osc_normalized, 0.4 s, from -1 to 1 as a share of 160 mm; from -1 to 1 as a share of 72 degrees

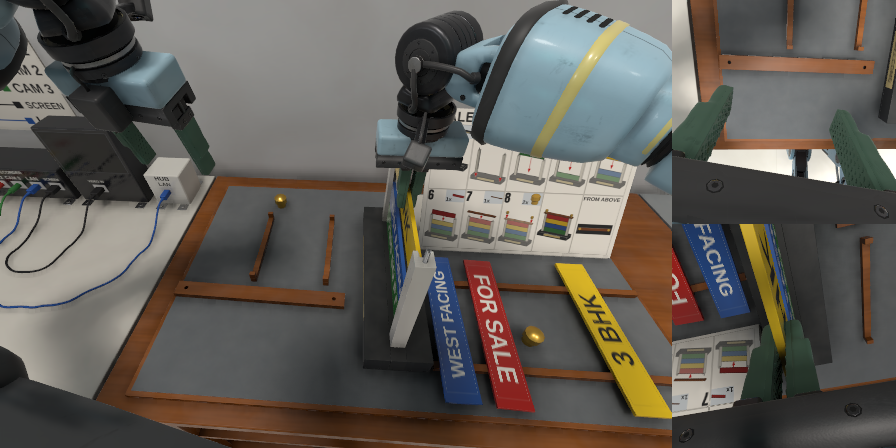R 568 8 239, 1 0 -100, -20 98 0, 5. L 449 297 342, 20 0 -98, -1 -100 0, 76. Base. Head 15 46. Camera 189 21 559, 67 18 -72, 26 -97 0

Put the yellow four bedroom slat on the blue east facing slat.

[0.000, 0.001, -0.202, 0.000, 0.000, 0.000, 1.00, 0.000, 0.000, 0.000, 0.000, 0.000, 0.000, -0.38, 0.000, 0.000, 0.000, 0.000, 0.000]
